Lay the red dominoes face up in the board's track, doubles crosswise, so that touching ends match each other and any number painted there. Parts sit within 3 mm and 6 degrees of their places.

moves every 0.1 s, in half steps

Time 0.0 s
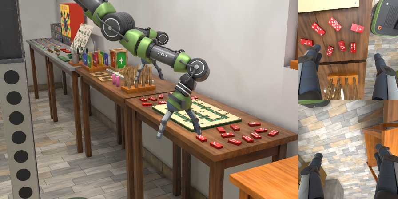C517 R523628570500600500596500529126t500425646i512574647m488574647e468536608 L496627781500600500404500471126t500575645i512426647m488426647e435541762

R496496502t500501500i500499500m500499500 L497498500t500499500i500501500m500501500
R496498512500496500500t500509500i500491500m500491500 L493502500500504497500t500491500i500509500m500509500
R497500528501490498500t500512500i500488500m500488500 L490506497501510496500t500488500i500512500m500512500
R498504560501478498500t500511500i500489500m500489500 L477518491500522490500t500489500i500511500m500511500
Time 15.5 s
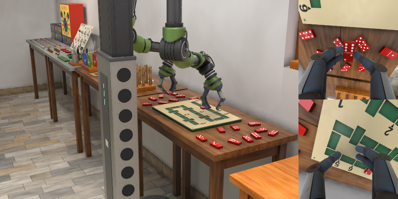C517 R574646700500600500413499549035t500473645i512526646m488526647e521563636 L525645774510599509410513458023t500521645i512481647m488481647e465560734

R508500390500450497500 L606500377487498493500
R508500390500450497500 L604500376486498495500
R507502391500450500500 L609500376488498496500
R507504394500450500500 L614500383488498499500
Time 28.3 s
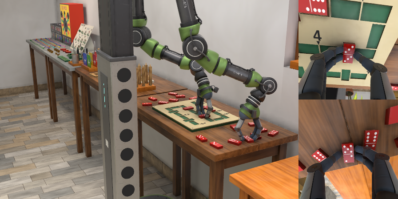C517 R602659632500600499597500526033t500475645i512524646m488524646e543561642 L564655700500600500546500411023t500521645i512481647m488481646e484563746

L497498500t500499500i500501500m500501500
Rt500504500i500496500 Lt500502500i500498500m500498500
Rt500504500i500496500m500495500 L499496502t500503500i500497500m500497500
Rt500499500i500496500m500495500 L499488502t500504500i500496500m500496500
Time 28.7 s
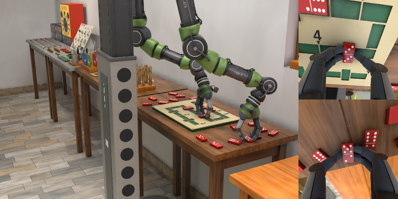C517 R602659632500600499597500526025t500478645i512521646m488520647e543561642 L564655700500600500546500411027t500523645i512479647m488479647e484563746

R499496502t500501500i500500501m500499500 L499478504t500504500i500495500m500495500
R497484500501500498500t500504499i500498499m500498499 L496466519
R495466504501496496500t500509497i500497498m500497498 L496458539500498500500i500497500
R484444516500478490500t500509497i500494498m500494498 L494462563500494500500
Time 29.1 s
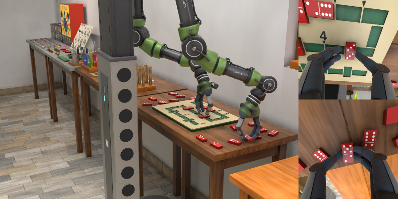C517 R602658632500600500597500526024t500478645i512520647m488519647e541562642 L564651701500600500546500411034t500526645i512475647m488475647e481563748

R468428531498456486500 L496472581500492500500
R448436551497428490500i500493498m500493498 L493484591501492498500
R435456566495408496500 L493492596503494500500
R429480575496394505500 L495496595503494500500
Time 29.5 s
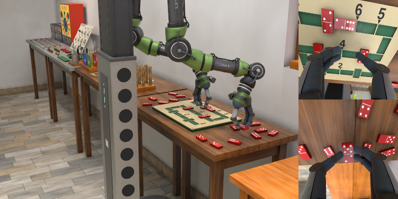C517 R595647640506600500581495558023t500480645i512520646m488519647e524563643 L563646717500600499550499413036t500527645i512474647m488474647e474563748

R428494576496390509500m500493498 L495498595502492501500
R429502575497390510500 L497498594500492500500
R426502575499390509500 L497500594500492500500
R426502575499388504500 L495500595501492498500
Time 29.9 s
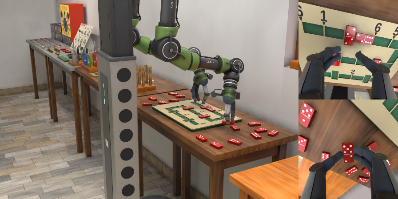C517 R584646651501600500537499593023t500480645i512520646m488519647e512562638 L563646731500600499553499415036t500527645i512474647m488474647e472562746

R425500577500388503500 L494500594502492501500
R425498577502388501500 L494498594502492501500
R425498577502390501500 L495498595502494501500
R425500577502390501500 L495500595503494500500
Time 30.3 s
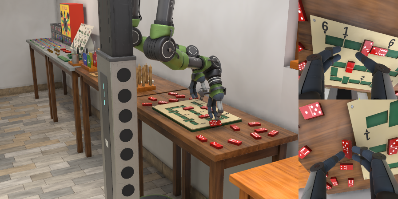C517 R570646666500600499463500593014t500484643i512515645m488515645e508560625 L562646750500600499557499418036t500527645i512474647m488474647e473563743

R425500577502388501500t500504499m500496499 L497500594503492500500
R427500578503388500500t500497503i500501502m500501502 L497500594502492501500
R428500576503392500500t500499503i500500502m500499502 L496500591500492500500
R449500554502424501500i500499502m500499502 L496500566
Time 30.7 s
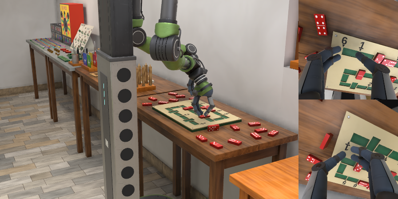C517 R558646679500600499414501551012t500485645i512515646m488513646e514558614 L562646766500600499561499421036t500527645i512474647m488474647e478563743

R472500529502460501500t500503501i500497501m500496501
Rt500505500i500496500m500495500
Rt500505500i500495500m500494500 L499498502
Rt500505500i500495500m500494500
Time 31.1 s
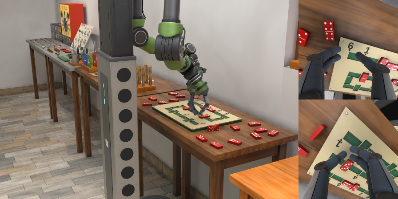C517 R554646683500600499406500535005t500488646i512512647m488510647e516558613 L561647770500600499562499421036t500527645i512474647m488474647e480563743

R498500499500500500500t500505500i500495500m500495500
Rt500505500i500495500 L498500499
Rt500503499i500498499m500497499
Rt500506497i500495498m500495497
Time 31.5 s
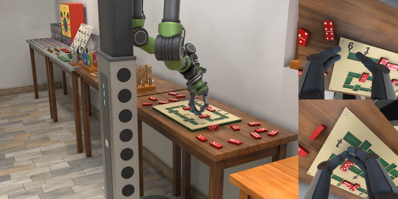C517 R554646683500600499406500535000t500494645i512506646m488504647e516558613 L561647770500600500562500421036t500527645i512474647m488474647e480563743

Rt500508496i500494497m500493497
R500498497500502500500
R505498489500514500500t500501499i500500499m500500499
R514500478500530500500t500491501i500509501m500509500
R530502458501556498500t500485501i500514501m500515500
